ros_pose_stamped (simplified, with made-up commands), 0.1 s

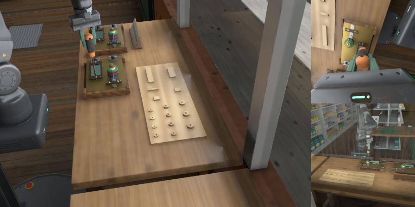R 382 167 200, 0 0 -100, -95 -30 0, 31. Base. Camera 480 -1080 815, 10 79 -61, 99 -16 -4
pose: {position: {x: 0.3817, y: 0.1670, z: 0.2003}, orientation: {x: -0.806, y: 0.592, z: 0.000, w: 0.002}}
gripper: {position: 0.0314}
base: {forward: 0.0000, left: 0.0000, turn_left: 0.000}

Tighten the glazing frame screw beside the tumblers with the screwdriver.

pose: {position: {x: 0.3827, y: 0.1675, z: 0.1971}, orientation: {x: -0.625, y: 0.780, z: 0.000, w: 0.002}}
gripper: {position: 0.0000}
